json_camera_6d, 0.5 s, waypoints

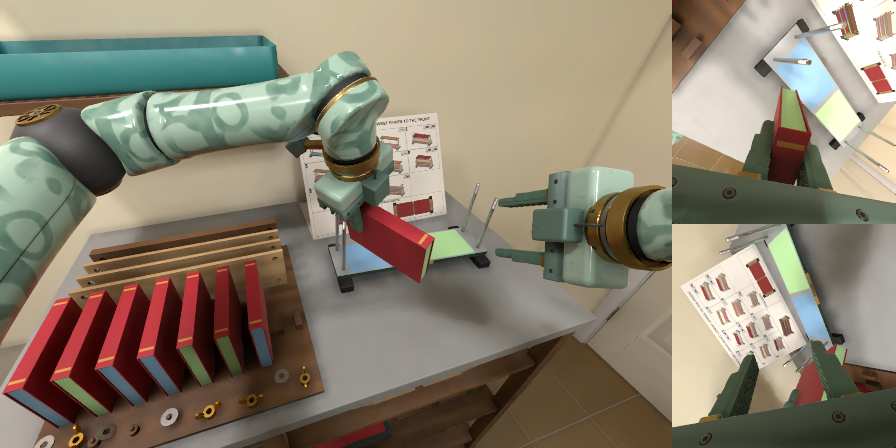R 229 5 379, -19 1 98, -8 100 -3, 56. L 43 -10 466, 17 55 82, 65 -68 32, 22. Base. Head 18 37. Camera 512, 0 -80 -60
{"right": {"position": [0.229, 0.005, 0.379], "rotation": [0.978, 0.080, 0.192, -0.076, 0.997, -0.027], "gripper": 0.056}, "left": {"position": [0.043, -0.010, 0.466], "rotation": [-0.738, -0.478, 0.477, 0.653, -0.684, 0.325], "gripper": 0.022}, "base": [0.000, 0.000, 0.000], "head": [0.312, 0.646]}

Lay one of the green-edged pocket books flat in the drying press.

{"right": {"position": [0.197, -0.029, 0.357], "rotation": [0.958, 0.182, 0.224, -0.143, 0.973, -0.179], "gripper": 0.056}, "left": {"position": [0.115, -0.026, 0.434], "rotation": [-0.963, -0.167, 0.212, 0.211, -0.955, 0.208], "gripper": 0.000}, "base": [0.000, 0.000, 0.000], "head": [0.314, 0.646]}
